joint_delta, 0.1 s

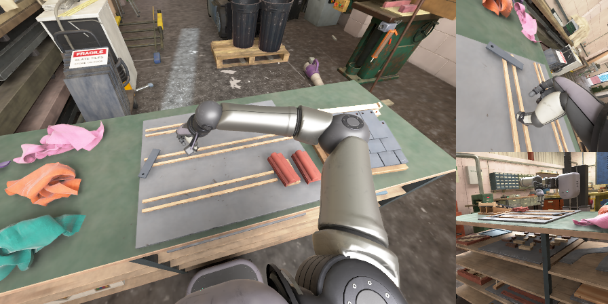R joints 96 39 85 106 -105 -55 33, 514 17 902, 0 1 -100, 77 64 0, 24, tips 13 14 104, 13 64 105, 5 36 62, -8 34 55. Torso joints 693. Base. Head -14 53. Camera 123 -20 1358, 59 -15 -80, -25 -97 0

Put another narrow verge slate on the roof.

R465385523372609539270501t500500500i500500500m500500500r500500501
